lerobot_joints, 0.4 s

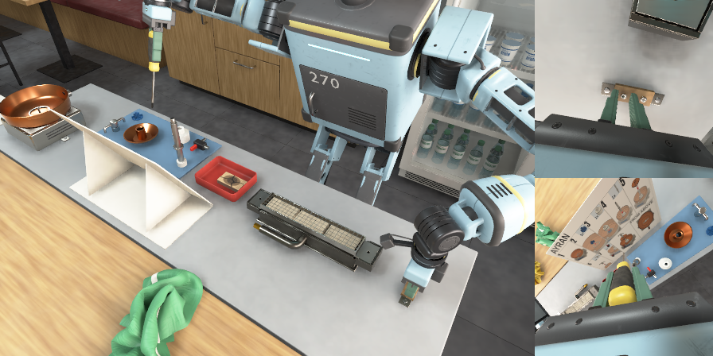R joints 145 83 -89 122 100 -101 -111, 394 -408 380, 32 1 -95, -46 -87 -17, 29. L joints 81 68 -80 108 -107 75 -49, 422 376 23, -1 0 -100, -100 1 1, 20. Torso joints 441. Base. Camera 1006 387 802, -60 -43 -67, -57 82 -1
{"right_j1.pos": 144.9, "right_j2.pos": 83.1, "right_j3.pos": -88.7, "right_j4.pos": 121.9, "right_j5.pos": 99.5, "right_j6.pos": -101.1, "right_j7.pos": -111.1, "right_grip.pos": 26, "left_j1.pos": 80.8, "left_j2.pos": 68.0, "left_j3.pos": -80.3, "left_j4.pos": 108.0, "left_j5.pos": -107.1, "left_j6.pos": 75.3, "left_j7.pos": -49.3, "left_grip.pos": 18, "t1.pos": 440.8, "forward.pos": 0.0, "left.pos": 0.0, "turn_left.pos": 0.0}

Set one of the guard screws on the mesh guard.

{"right_j1.pos": 144.9, "right_j2.pos": 83.0, "right_j3.pos": -88.6, "right_j4.pos": 121.9, "right_j5.pos": 99.5, "right_j6.pos": -101.1, "right_j7.pos": -111.0, "right_grip.pos": 0, "left_j1.pos": 80.4, "left_j2.pos": 67.7, "left_j3.pos": -80.4, "left_j4.pos": 107.6, "left_j5.pos": -107.5, "left_j6.pos": 74.9, "left_j7.pos": -49.4, "left_grip.pos": 18, "t1.pos": 440.8, "forward.pos": 0.0, "left.pos": 0.0, "turn_left.pos": 0.0}
